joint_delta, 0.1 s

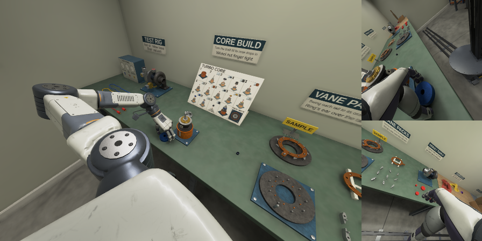R joints -43 72 88 114 90 -98 7, 343 -523 1176, 0 0 -100, 100 0 0, 96, tips 15 -12 123, 21 106 124, 4 106 125, -13 107 122, -28 104 102. L joints 86 114 -111 107 125 -61 -92, 260 494 877, 0 0 -100, -40 92 0, 74, tips 15 -2 124, 23 -91 125, 6 -91 125, -10 -40 66, -21 -39 59. Torso joints 705. Base. Head 57 43. Camera 95 69 1421, 40 61 -69, 84 -54 0

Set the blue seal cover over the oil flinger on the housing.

L500500500500500500500491t500495500i500505500m500505500r500500500l500500499 B500500500 E499500
